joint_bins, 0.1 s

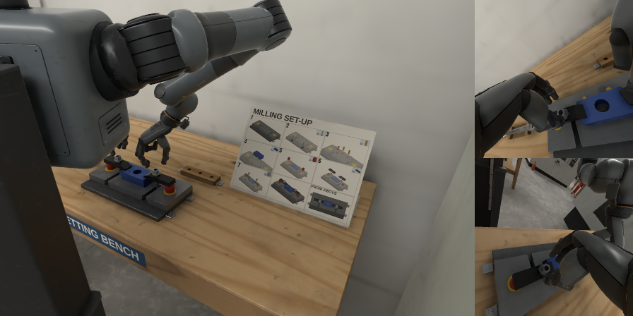R joints 84 62 -110 124 112 -27 -57, 382 -72 138, 0 -1 -100, -32 95 -1, 35, tips 17 21 123, 26 72 124, 6 72 124, -13 40 66. L joints 10 42 -53 126 1 -74 58, 451 88 138, 0 0 -100, -99 16 0, 35, tips 17 -21 124, 26 -72 125, 6 -73 124, -13 -40 67. Torso joints 858. Base. Camera -446 -421 637, 87 9 -49, 11 -99 2

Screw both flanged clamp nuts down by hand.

128 128 128 128 128 128 127 93 128 128 128 128 128 128 128 128 128 128 128 128 127 128 128 128 127 128 129 94 128 128 128 128 128 128 128 128 128 128 128 128 128 128 128 128
